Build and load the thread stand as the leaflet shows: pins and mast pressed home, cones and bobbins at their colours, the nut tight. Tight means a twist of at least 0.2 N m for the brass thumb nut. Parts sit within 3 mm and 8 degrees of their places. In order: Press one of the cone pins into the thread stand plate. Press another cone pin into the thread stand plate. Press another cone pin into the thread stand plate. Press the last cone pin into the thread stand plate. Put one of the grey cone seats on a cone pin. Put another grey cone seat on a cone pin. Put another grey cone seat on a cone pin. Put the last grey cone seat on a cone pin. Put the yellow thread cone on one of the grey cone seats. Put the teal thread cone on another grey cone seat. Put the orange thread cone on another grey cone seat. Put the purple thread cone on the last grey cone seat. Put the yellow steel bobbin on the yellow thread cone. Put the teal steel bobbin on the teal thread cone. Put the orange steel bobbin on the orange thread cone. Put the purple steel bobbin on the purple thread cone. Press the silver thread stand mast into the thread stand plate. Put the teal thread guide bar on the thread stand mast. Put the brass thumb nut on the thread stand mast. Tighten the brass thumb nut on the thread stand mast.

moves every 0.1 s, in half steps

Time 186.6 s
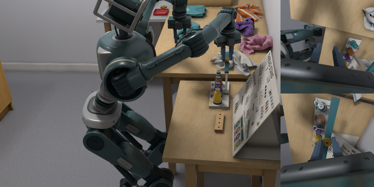C532 R583709652500600500599500511024e540657590 L533700693500600500598500480032e503656761

R500502500501570498500
hold
hold
hold
R500502500500452500510
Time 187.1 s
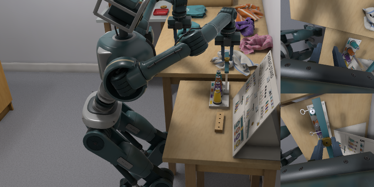C532 R583709652500600500598500480024e539656590 L533700693500600500598500480032e503656761

R500502500500404500509
R501500498500382500500
R500498500498382499500
R502500501498382499500
R502500501500382500500
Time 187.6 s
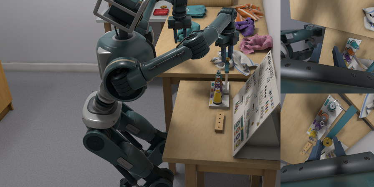C532 R583709652500600500571500571033e541660590 L533700693500600500598500480032e503656761

R500500500500382500500
R500500500500382500500
R500500500499382502500
R500500500499382502500
R500500500498382499500
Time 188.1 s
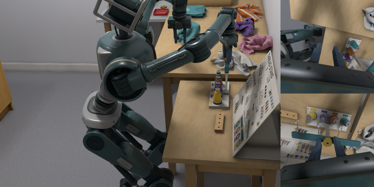C532 R583709652500600500481500598033e542663589 L533700693500600500598500480032e503656761

R500498500500382500500
R500500500499384502500
R500500500499384502500
R500500500498382499500
R500500500498382499500
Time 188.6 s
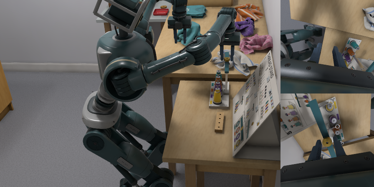C532 R583709652500600500402500519033e543666589 L533700693500600500598500480032e503656761

R500500500499382502500
R502500501499382502500
R502500501499382502500
R500500500497382501500
R499500502498382499500
